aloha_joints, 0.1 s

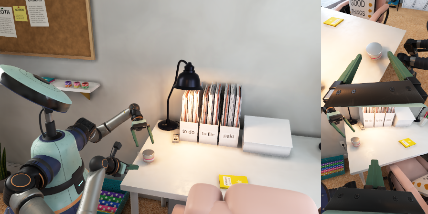R joints 70 27 -58 130 -118 68 29, 368 80 168, 33 78 -53, 92 -38 1, 0. L joints -26 48 63 109 -69 100 -56, 303 425 80, 48 -66 -58, -81 -59 -1, 80. Torso joints 146. Camera 726 -875 892, -23 89 -40, 97 25 0
[-0.460, 0.834, 1.093, 1.894, -1.204, 1.742, -0.973, 1.00, 1.224, 0.463, -1.004, 2.262, -2.056, 1.179, 0.500, 0.00, 0.146]

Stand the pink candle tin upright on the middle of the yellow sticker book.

[-0.459, 0.827, 1.077, 1.899, -1.214, 1.729, -0.979, 1.00, 1.222, 0.465, -1.005, 2.263, -2.058, 1.177, 0.498, 0.00, 0.146]
